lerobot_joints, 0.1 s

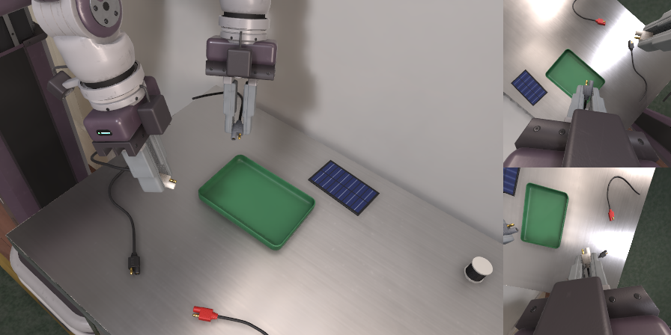R joints -21 21 48 93 -83 4 79, 439 -64 999, 30 3 -95, 40 -91 9, 16. L joints -4 16 63 79 80 19 -132, 458 88 998, 27 -35 -90, -86 -51 -6, 16. Torso joints 866. Camera 723 -283 1427, -35 55 -76, 79 60 7
{"right_j1.pos": -20.7, "right_j2.pos": 21.2, "right_j3.pos": 48.0, "right_j4.pos": 93.3, "right_j5.pos": -83.4, "right_j6.pos": 4.3, "right_j7.pos": 79.0, "right_grip.pos": 17, "left_j1.pos": -4.0, "left_j2.pos": 15.6, "left_j3.pos": 63.3, "left_j4.pos": 79.4, "left_j5.pos": 79.7, "left_j6.pos": 19.5, "left_j7.pos": -131.7, "left_grip.pos": 17, "t1.pos": 865.8}

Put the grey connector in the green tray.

{"right_j1.pos": -23.3, "right_j2.pos": 25.3, "right_j3.pos": 41.7, "right_j4.pos": 96.5, "right_j5.pos": -75.8, "right_j6.pos": 6.0, "right_j7.pos": 82.5, "right_grip.pos": 0, "left_j1.pos": -3.4, "left_j2.pos": 17.8, "left_j3.pos": 60.2, "left_j4.pos": 81.7, "left_j5.pos": 78.9, "left_j6.pos": 16.4, "left_j7.pos": -125.9, "left_grip.pos": 0, "t1.pos": 865.7}
